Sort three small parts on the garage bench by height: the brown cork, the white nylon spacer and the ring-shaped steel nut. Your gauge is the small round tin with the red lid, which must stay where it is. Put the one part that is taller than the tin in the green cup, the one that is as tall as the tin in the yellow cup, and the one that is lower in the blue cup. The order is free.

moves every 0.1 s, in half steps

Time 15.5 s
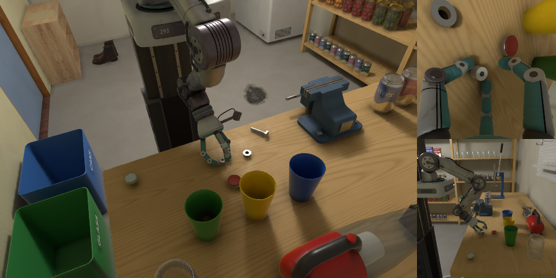C543 R501645382535570438442464427038t500474623i522513623m478513623e499562386

R497504501
R497504501t500512500i490494500m510494500
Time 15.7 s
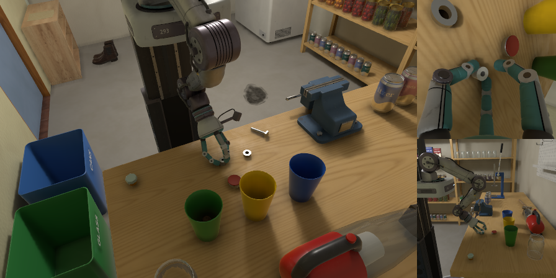C543 R501646382535570438442464427021t500483623i515508623m485509624e498562387

Rt500502499i496498498m504498498
R496502500t500504497i495497496m507496496
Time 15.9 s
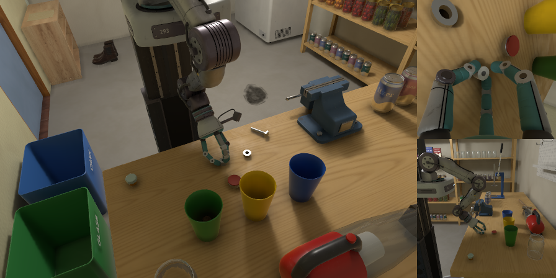C543 R501646382535570438442464427018t500483623i512507622m485509623e498562387

Rt500507495i492495494m511494493
Rt500508496
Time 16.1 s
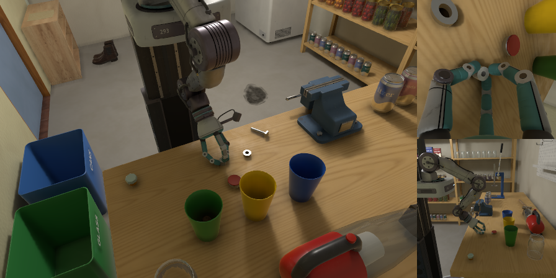C543 R501646382535570437442464427013t500484622i507504619m487508622e498562387

Rt500508497m510494495
Ri498499500
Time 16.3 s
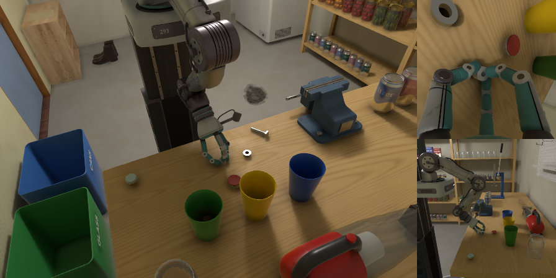C543 R501646382535570437442464427011t500484622i505503617m487508622e498562387

Rm509495496
R498496499
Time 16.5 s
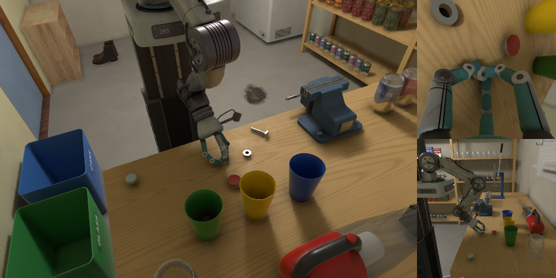C543 R501646382535570437442464427011t500484622i504503618m486508622e498562387

R501482494
R505464484502500501500
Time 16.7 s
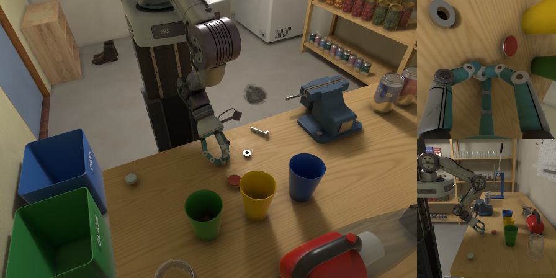C543 R502644381535570438442464427011t500484622i504502618m486508622e499561386

R512440472505502503500
R516422461507502504500
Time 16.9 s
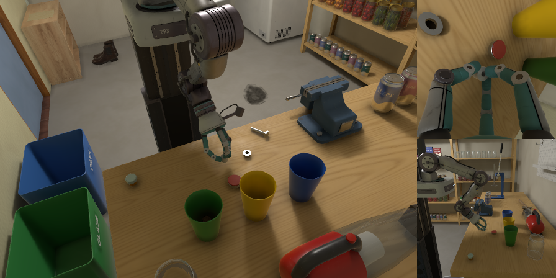C543 R503637378534572439442465426011t500484622i504502618m486508622e500554384

R522412450507502504500
R525412441507502504500
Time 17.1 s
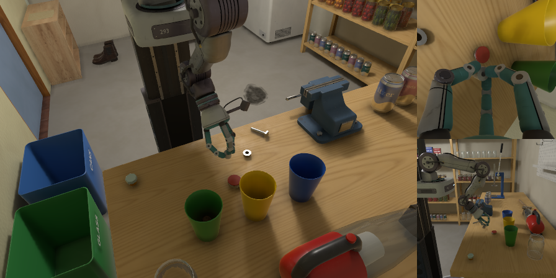C543 R506628373533574441443466426011t500484622i504502618m486508622e501542381

R531420430507502504500
R534432422507502504500
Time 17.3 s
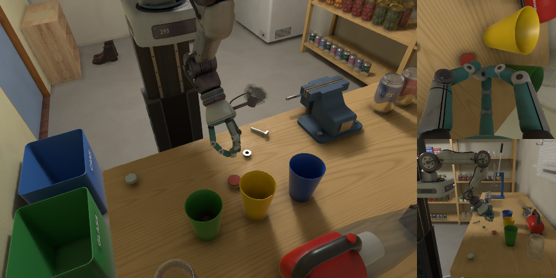C543 R509620366531576443443467425011t500484622i504502618m486508622e501528380

R540450412507502504500
R543468407507502504500
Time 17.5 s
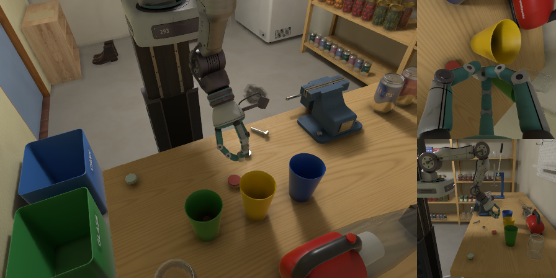C543 R513616356530578444443468425011t500484622i504502618m486508622e500517381

R544488405507502504500
R541504410507502504500
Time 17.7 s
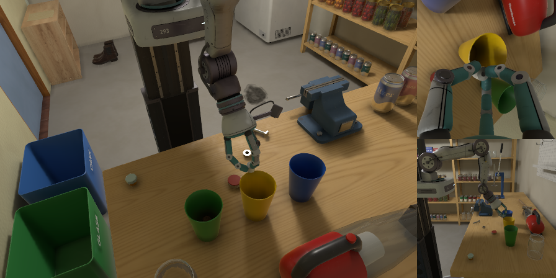C543 R518615347529579446443469424011t500484622i504502618m486508622e499513381

R532512429505500503500
R521512452503500502500
